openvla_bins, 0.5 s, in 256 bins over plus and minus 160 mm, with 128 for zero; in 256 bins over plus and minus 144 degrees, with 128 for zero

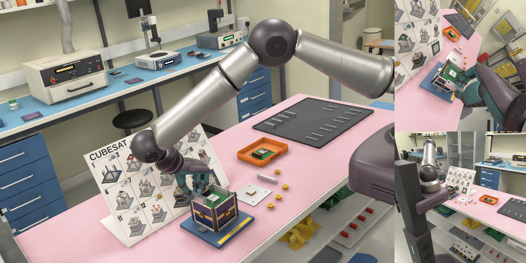R -8 166 1002, 17 89 43, 70 -42 58, 7, tips 15 35 124, 24 57 125, 6 57 126, -10 42 56, -22 42 51. Base. Camera 1585, -14 -90 -41

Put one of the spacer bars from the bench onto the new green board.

139 127 152 128 128 128 0 128 128 128 128 128 128 128 128 128 128 129 127 128 128 128 128 128 128
